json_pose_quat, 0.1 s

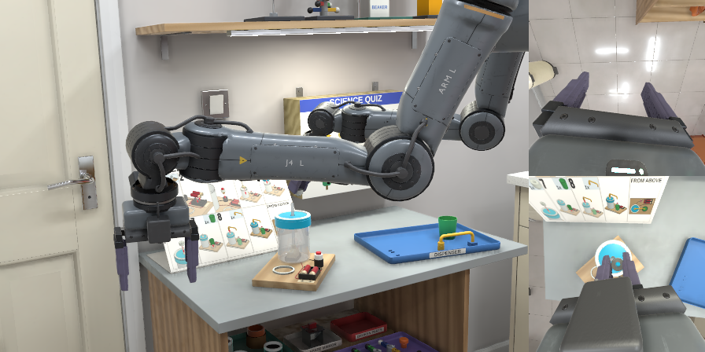R 561 -331 215, 44 -21 -88, -42 -91 0, 22. L 526 394 229, 11 -12 -99, -78 -63 -1, 94. Base. Camera -10 1195 570, 39 -90 -20, -92 -39 -4
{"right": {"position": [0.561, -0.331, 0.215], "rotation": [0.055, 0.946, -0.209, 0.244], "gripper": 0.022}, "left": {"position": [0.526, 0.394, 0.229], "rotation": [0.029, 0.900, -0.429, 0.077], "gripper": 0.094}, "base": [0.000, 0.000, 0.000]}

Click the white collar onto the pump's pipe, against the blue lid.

{"right": {"position": [0.574, -0.323, 0.211], "rotation": [0.055, 0.945, -0.209, 0.244], "gripper": 0.000}, "left": {"position": [0.526, 0.394, 0.228]}}
